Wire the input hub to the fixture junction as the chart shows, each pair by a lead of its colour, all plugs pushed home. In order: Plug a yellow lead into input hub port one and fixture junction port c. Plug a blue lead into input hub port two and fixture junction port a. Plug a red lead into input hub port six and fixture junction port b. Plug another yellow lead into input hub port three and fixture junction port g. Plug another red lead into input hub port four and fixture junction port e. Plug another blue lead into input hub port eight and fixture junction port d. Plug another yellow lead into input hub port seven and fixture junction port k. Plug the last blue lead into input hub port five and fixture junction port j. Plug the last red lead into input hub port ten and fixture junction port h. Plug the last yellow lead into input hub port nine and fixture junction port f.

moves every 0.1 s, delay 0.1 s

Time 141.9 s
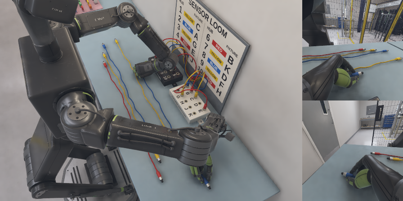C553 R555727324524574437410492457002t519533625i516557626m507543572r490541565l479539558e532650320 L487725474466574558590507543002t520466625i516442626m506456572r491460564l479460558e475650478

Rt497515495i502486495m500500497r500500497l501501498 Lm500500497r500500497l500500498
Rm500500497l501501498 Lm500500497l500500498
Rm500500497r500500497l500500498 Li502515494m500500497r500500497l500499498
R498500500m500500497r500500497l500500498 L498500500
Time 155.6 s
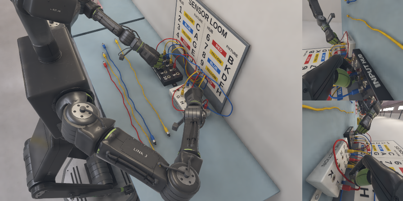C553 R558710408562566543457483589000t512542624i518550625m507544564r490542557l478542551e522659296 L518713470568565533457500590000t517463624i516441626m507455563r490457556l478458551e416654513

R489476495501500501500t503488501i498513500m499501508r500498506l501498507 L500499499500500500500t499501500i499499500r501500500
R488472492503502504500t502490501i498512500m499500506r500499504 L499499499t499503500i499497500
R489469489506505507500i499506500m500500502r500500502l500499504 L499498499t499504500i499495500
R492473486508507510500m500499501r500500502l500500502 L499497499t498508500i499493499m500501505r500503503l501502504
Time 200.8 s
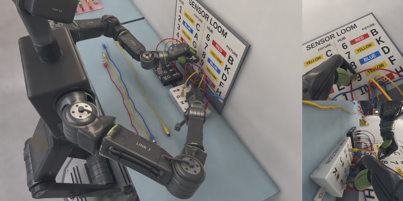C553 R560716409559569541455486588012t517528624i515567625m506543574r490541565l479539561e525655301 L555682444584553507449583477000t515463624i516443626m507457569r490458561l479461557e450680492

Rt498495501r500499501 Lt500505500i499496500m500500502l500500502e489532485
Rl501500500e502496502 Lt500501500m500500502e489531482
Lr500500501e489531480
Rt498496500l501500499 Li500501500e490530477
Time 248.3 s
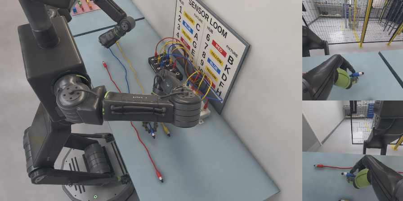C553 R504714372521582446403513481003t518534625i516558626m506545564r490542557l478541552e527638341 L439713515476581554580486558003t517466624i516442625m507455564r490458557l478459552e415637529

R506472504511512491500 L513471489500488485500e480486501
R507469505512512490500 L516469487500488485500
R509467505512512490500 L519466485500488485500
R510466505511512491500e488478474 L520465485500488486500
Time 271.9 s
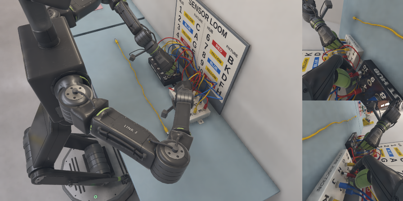C553 R546712413556577531459494591002t516533624i516558626m507544565r490542558l479541552e514652307 L529710453556576532458493590003t518467624i516442626m507455565r490458558l478459552e449645515

R491503496505499489500t501510498i502490497r499500499 L491503497505500489500t502488496i502512496m500500498
R494502497503500493500t501511497i502488496m500501499l500501499 L494502498503500493500t502487495i502513495
R498501499t501512496i502487495r500501498 Lt502486495i502514495r500500499
Rt501513496i502485495
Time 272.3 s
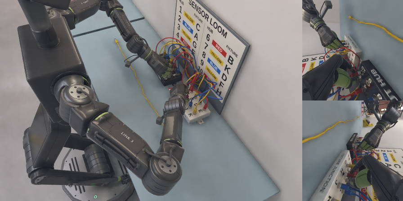C553 R543712412565568535457494590002t515534625i516558626m507545564r490542557l478541552e510658303 L526711452565566536457493590002t518466624i516442626m507455563r490457557l478459551e446652516

Rt502515495i503484494m500500499r500501499 L499501501
hold
R499501500
R499503500499500500500 L499503501499499501500
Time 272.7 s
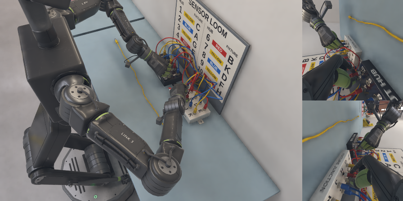C553 R544712412565567536457494590002t515534624i516558626m507545563r490543556l478542551e510658303 L526711452565566536457493590002t518466624i516442626m507455563r490457556l478459551e446652516

R500504500498500500500 L499505502498499501500
R500506500e500506502 L499506502498500501500
R501506499e499507501 L498506503
hold
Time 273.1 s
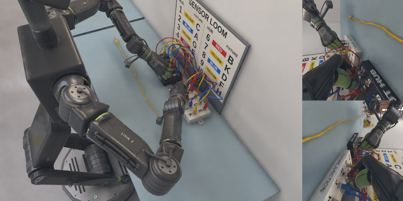C553 R543713413565568535457495590002t514534624i516558626m507545563r490543556l478542551e510659304 L527711452565567535457495590002t517466624i516442626m507455563r490457556l478459551e446653517

hold
Lt503487496
hold
Rt504517494i503481492 Lt504484494i503517493
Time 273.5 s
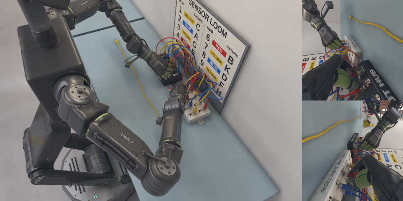C553 R544713413565567535457495590002t514534624i516558626m507545563r490543556l478542551e510659304 L526711452565567535457495590002t517466624i516442626m507455563r490457556l478459551e445653517

R500505499t505527489i505472487 L499505502t505474489i505526488
R500506499t505530487i506469485 L499506502t505471487i506529486
R501508498t506530486i506469484e498507500 L499509502
R502511497e497509499 L498512503
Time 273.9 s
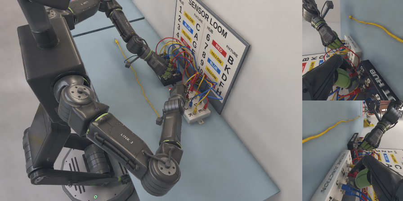C553 R543713413565567535457494590001t513535624i516558626m507545563r490543556l478542551e510660304 L527712452565567535457495590001t518465624i516443625m507455563r490457556l478459551e445654517

R503514496t507529487 L498514504i506529485
R503515495498501501500 L499514505
L499513506t501473488i506531484
R504511497t505528487 Le501500499
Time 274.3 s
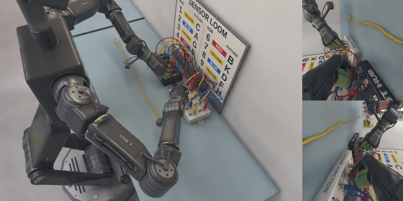C553 R543715412565567536456494590000t513536623i516558626m507545563r490543556l478542551e509662303 L526713452566566535457495590000t517464623i516442626m507455563r490457556l478459551e445655517

hold
hold
hold
R503507498498501501500t506526489i506470485 L500508504t503476490i506529486
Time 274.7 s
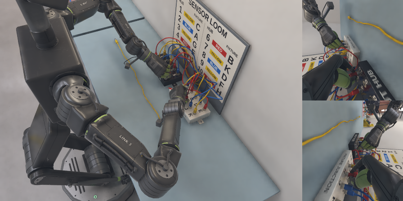C553 R543715412565567536457494590000t513537623i516559626m507545563r490543556l478542551e509662303 L526713452566566535457496590000t515463623i516441626m507455563r490457556l478459551e445654517

R501503499499500501500t504518493i504478491 L500504503500500501500t502483494i504521492
R500501499499500500500t501506498i501492498 L500502502500500500500t500494498i501507498
R499499500t500499500i500501500 L499500501500500500500t500501500i500499500
R499498500500500500500t500497500i500503500 L499500501t499503500i499497500
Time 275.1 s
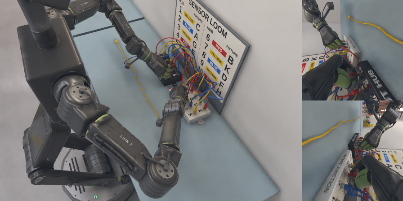C553 R543715412565567536456494590001t513536624i515559626m507545563r490543556l478542551e509662303 L526713452566566534457496590001t516464623i517440626m507455563r490457556l478459551e445654517

Rt500496500i500505500 L499499500t499505500i499496500
R498497499t501492500i499508499m500498503r500498503l501498502 L498498500t499508500i499494499m500502503r500500503l500500501
R497496499t501494501i499506499m500497505r500499503l501498503 L497496499t499506501m500501507r500501504l501502505
R495494498i500502499m500499507r500498507l501498506 L495493498t500503501i500497499m500501505r500503505l501501504
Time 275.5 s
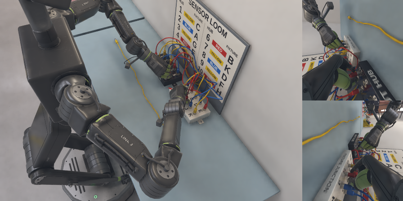C553 R543714412565567536456493590010t513530624i515566626m507544564r490542558l479541552e508661302 L526713452566567534457496590010t515471623i515435626m507456564r490457557l478459552e445654517

R492490497t501500501m500500504r500500504l500499505 L492490496i500499500m500500503r500502506
R488485495m500500503r500499503 L488485494i500501500m499500502l501502503
R485480492499500500500i500499500m500500502r500500502l500500502 L485480493r500500504l501502503
R484478492495497501500r500500502l500500502 L484478493501503504500m500500502
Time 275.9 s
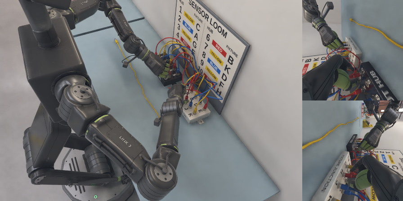C553 R540710410565567536456494590011t514528625i515567625m507542570r490541563l479539558e506659299 L522708450566567534458496590012t515472624i515433625m506457569r490460564l479461557e444651518

R485479493491494503500m499500502r500500502 L484479494503507509500m500500502r500500502
R488483494488491505500m499500502r500500502e507476503 L487483497504509513500m500500502l500499501
R491487496487489506500m500500502 L490487500504510515500m500500502
R493488497486489506500m500501502r500499501 L491489503504511515500m500500502
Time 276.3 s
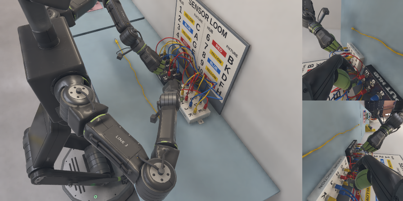C553 R534702406558575533447504585011t514528625i515566625m506542572r490541565l478539559e508650299 L516700448559574531469486594012t515472624i515433625m506457571r490460566l479462559e445632517

R493490496485489507500 L489490506504511515500m500500502l500500501
R493490496486489506500 L487490511504510515500e495470494
R492490496486489506500 L484490516503510515500m500499502e490490503
R492491496486489506500 L480492521503511515500m500499501
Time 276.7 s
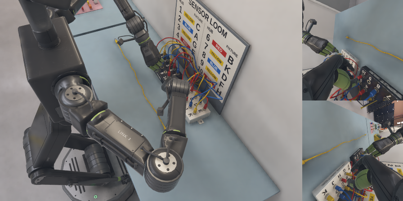C553 R531698404545586524433515572011t514528625i515566625m506543574r490540566l478539559e513646305 L511697451546584528488475596012t515472624i515434625m506457573r490460566l479461560e443619514

R493492495485489506500 L477493527504511515500
R493493493485490506500 L474494532504511515500
R493494493486490506500 L471495536504511515500
R493495492486490505500 L470495540504510515500e481505510
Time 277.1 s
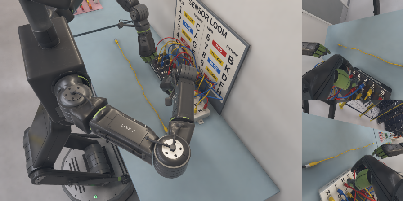C553 R528695401534593511420522556011t514528625i515566625m506543574r490540566l478539559e518643313 L500694464532591526511469595012t515472624i515434625m506456574r490460566l479461560e435621520

R493495492486490505500 L469495542504510515500e481502508
R494496492487490506500 L468496543504510515500e483503507
R494497492487490505500 L468498544505510515500e484503507
R494497492487490505500 L469498544505510514500e487503505
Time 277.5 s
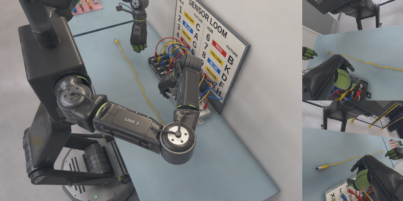C553 R525694397525597497410525537011t514528625i515566625m506543574r490540566l478539559e522640321 L487692482516595527532469590012t515472624i515434625m506456574r490460566l479461560e426622524

R494498492487490505500 L469499544505509514500e486503505
R494500491486490505500 L469500544505510515500e491503503
R494500492486490505500 L470501543505511516500e494502502
R494502492486489506500 L472503540505510516500e499503501
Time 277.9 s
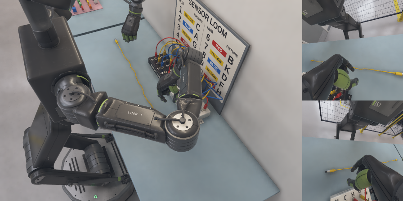C553 R522693393520596481404523517011t514528625i515566625m506543574r490540566l478539559e525639329 L473692501501595531552473581012t515472624i515434625m506456574r490460566l479461560e420624525

R495505493486489506500 L474505536506510515500e501504501
R496508494486489505500e505499526 L478508531506511516500e509504499
R496510494485489506500e504493527 L481511527506511516500
R497513494486489506500e503490530 L486514521506511515500
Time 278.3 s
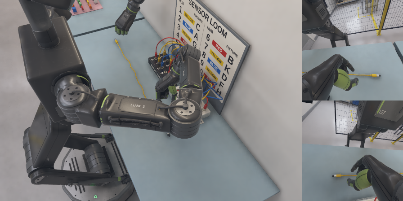C553 R520696389516592464401516496011t514528625i515566625m506543574r490540566l478539559e527638340 L463695516485591538569482570012t515472624i515434625m506456574r490460566l479461560e422625525

R498516495486489505500e502491533 L488516516505511515500
R499518496486489505500e501497534 L492518511505511515500
R499521497486489506500e500504536 L495521507505511515500
R499524496486490505500e499511537 L496524505505511515500
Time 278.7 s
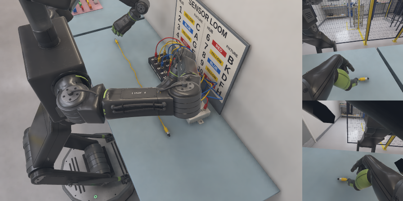C553 R520704387516583447403504478011t514528625i515566625m506543574r490540566l478539559e528637355 L458703524473583548582494556012t515472624i515434625m506456574r490460566l479461560e432630523

R500526496488490505500e498517532 L497525504504510513500
R500526496491492504500e497518524 L497525502503507509500
R500523496495496502500e498518515 L498522501502505505500e509512495
R499518496498498500500 L498517501501503503500e509515496
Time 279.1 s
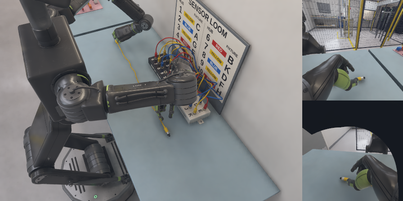C553 R520715385518575436406492466011t514528625i515566625m506543574r490540566l478539559e527644366 L457714526465575556589507546012t515472624i515434625m506456574r490460566l479461560e442637519

R499511496 L499511500e507510497
R500507497500500500500 L499507499
hold
hold
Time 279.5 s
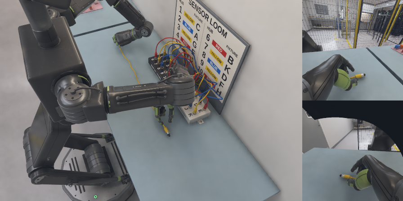C553 R520719384518574435407492465011t514528625i515566625m506543574r490540566l478539559e526646367 L457719527465574557589508544012t515472624i515434625m506456574r490460566l479461560e443640519

L499498499
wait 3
R500500498 L500498498
hold
hold
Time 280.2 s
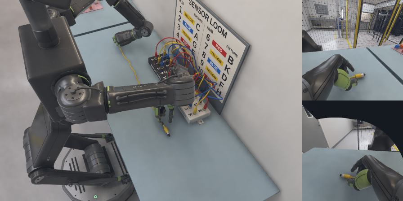C553 R520720384518574435407492465011t514528625i515566625m506543574r490540566l478539559e527646366 L457718527465574557589508544012t515472624i515434625m506456574r490460566l479461560e443640519

R499499498
hold
R500500496500499500500 L497500501
R499502491500498500500 L494502505500501500500
R499505488500497500500 L491506507
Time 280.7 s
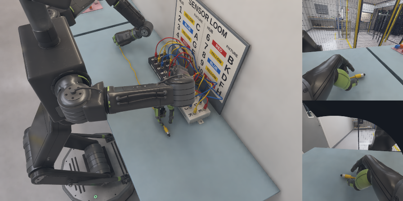C553 R520720383519574435407492463011t514528625i515566625m506543574r490540566l478539559e527646365 L456719528465574557590508544012t515472624i515434625m506456574r490460566l479461560e442640519

R499509489500496500500 L491509507500501500500
R499512492500497500500 L494511505
R499511495 L497511501500501500500
R500510498 L499509499
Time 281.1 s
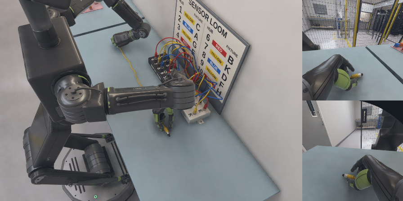C553 R520725379521574436409492460011t514528625i515566625m506543574r490540566l478539559e527649364 L453724530466574558590508542012t515472624i515434625m506456574r490460566l479461560e441643520

R500508499 L500507499
R499505499 L500505499
Rt498498500 Lt497502500
Rt496498500 Lt495502501
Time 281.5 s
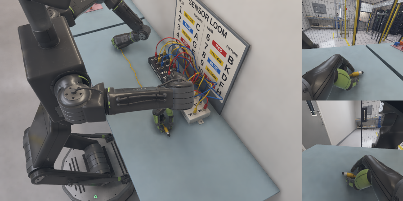C553 R520727379522574436409492460010t519529624i515566625m506543574r490540566l478539559e527650365 L454726530467574558590508542010t519470624i515434625m506456574r490460566l479461560e442644519

Rt495497500 Lt494503501
Rt494497500 Lt493504501
Rt496503500i500496500 Lt495498500i500505500
hold
Ri500495500 Lt496497500i500505500
Rt496504500i500495500 Li501505500
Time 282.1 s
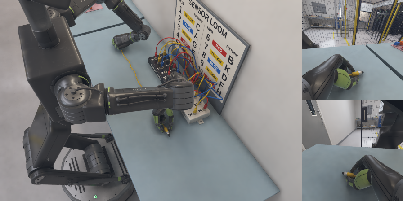C553 R520727380522574436409492460006t519531624i516563625m506543574r490540566l478539559e527650365 L454726530467574558590508542006t519468624i515438626m506456574r490460566l479461560e442644519

Rt496504500i500495500 L497502499t496497500i501505500
Ri501495500 Li501506500
Rt496505500i501494500 Lt495502500
Rt496504499i501496499 Lt496496499i501505498r500500499l500500499
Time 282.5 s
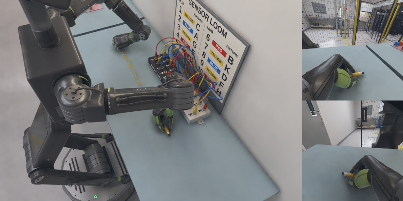C553 R520727379522574436409492460003t519533625i516559626m506543574r490540566l478539559e527650365 L454726530467574558590508542004t520468624i516442626m506456574r490460566l479461560e442644520

Rt497509497i501491497m500500498r500500498l501500498 Lt496490497i501510496m500500497r500500497l500500498
Rt497515494i502486494m500500497r500500497 Lt497486496i502513495l501500497
Rl501500497 Lm500500497r500500497
Rt497516495i502485495m500500497r500500497 Lt497486496m500500497r500500497l501499497
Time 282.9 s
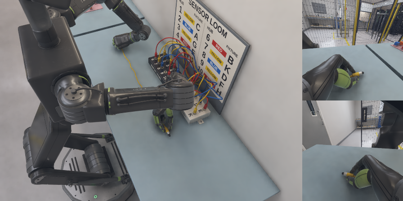C553 R520727379522574436409492460001t519534624i516557625m506543571r490540563l479539557e527650365 L454726530467574558590508542002t520467624i516444625m506456571r491460563l479461557e442644520

Rm500500497r500500497l501500497 Lm500500497
Rm500500497 Lm500500497r500500497l500500498
R499502499m500500497r500500497l500500498 Lm500500497r500500497l500500498
R499498500m500500497l500500498 L498498498
R498491500 L500491497500500500500m500500497r500499497l500499498
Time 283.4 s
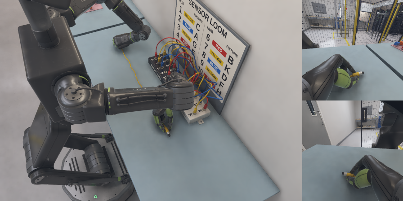C553 R520727379522574436409492460001t519534625i516557626m506544568r490540560l479539554e527650365 L454726530467574558590508542002t520467624i516443625m507456567r491460560l479461554e442644520

R498483501503502498500t498513496i502488495m500500497r500501498l500501498 L502484496500497497500
R497479502506506494500t499508498i501492497m500500497r500501498 L502479494501494492500t499491497i501509497m500500497l500499498
R497479502509510492500t500507498i501493498m500501498 L500478494501491488500t500494498i501505498m500499498r499499499l500499499
R498480502511511492500i501493498r499502499l500501500 L501479494500489486500r499498500
